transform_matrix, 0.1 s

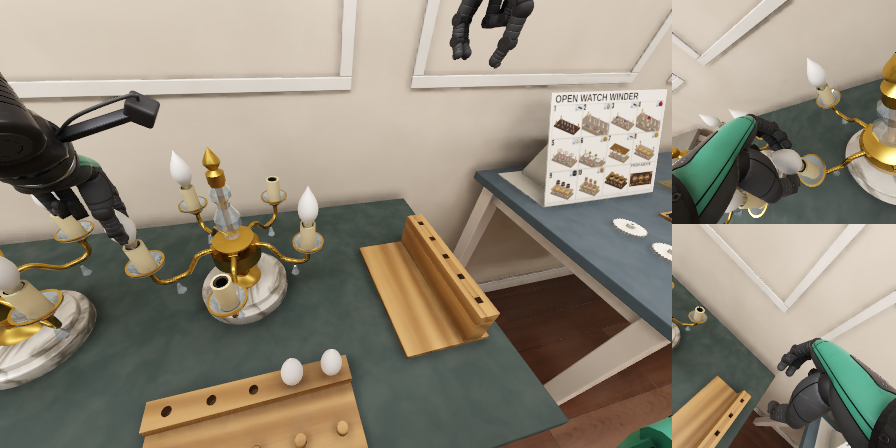R 536 -329 464, 1 1 -100, 98 20 1, 44, tips 15 17 124, 24 76 125, 6 76 125, -10 40 66, -21 39 60. L 516 204 252, 1 -3 -100, -90 -43 0, 37, tips 15 -20 124, 24 -72 125, 7 -72 126, -10 -40 66, -21 -39 60. Base. Head -14 32. Camera 154 -22 518, 73 -21 -65, -24 -97 4
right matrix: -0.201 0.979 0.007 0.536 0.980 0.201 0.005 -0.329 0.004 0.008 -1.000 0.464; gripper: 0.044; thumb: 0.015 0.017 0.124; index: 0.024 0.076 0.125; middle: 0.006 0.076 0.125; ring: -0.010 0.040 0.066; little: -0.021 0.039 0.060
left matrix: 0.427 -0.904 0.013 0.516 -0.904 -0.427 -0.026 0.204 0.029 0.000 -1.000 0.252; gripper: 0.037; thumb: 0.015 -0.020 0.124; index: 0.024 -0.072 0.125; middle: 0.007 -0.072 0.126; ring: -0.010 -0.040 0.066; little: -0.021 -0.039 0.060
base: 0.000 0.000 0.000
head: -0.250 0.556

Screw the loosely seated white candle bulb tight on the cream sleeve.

right matrix: -0.201 0.979 0.007 0.536 0.980 0.201 0.006 -0.329 0.004 0.008 -1.000 0.464; index: 0.023 0.077 0.125
left matrix: 0.403 -0.915 0.003 0.517 -0.915 -0.403 -0.024 0.204 0.024 0.007 -1.000 0.250; gripper: 0.028; thumb: 0.015 -0.025 0.124; index: 0.024 -0.067 0.125; middle: 0.007 -0.068 0.126
